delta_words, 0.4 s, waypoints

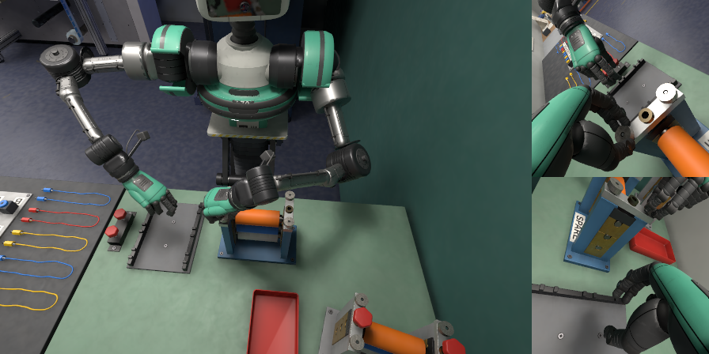R -290 679 432, -1 100 0, 88 1 -48, 38, tips 15 20 124, 24 73 126, 6 74 125, -10 40 66, -21 38 59. L -99 617 366, -1 100 1, 95 1 -31, 16, tips 18 -33 123, 24 -63 125, 6 -65 125, -10 -43 56, -22 -42 51. Base. Camera 849, 1 78 62, 100 -1 0

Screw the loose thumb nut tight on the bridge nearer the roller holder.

R right 0 close 1t499500500i500501500m500501500r500500500l500500499 L right 1 up 1 cw 15 close 15t498472488i498513495m500516493r500500500l500500500 B500500500
